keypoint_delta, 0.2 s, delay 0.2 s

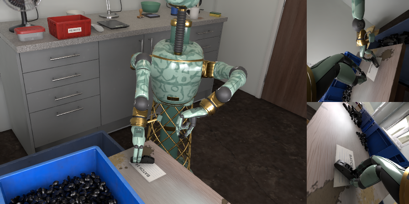R -18 700 861, -6 100 -7, -5 -7 -100, 16, tips 13 24 105, 18 52 105, 4 52 106. L 139 592 874, -23 94 -26, 94 28 18, 7, tips 15 -25 105, 13 -54 105, 5 -37 56. Camera 1474, 3 47 88, 100 -6 0

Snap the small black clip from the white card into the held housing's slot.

R464502500566495520564495482t500491500i500511500m500510500 L499500500494498498508502501t500494499i501505499m500500500
